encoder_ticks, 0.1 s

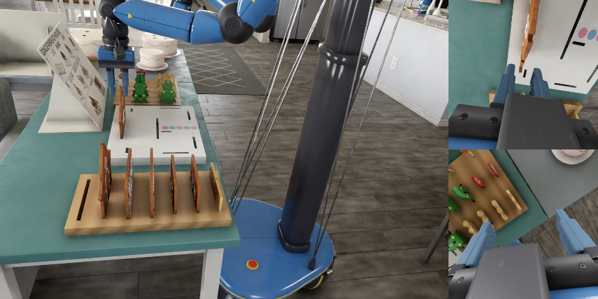R joints 35 -1 117 0 -96 -17, 414 -449 253, 28 -20 -94, -32 -94 10, 94. L joints -16 23 73 0 -96 -69, 559 78 176, 0 0 -100, -100 -9 0, 26. Torso joints 816. Base. Camera 378 1033 549, -13 -86 -50, -99 10 9
2445,2036,3381,2046,953,1853,94,1866,2314,2875,2047,957,1262,26,816,0,0,2048

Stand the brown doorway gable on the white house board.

2445,2036,3380,2046,953,1853,94,1929,2286,2937,2046,922,1199,26,816,0,0,2048
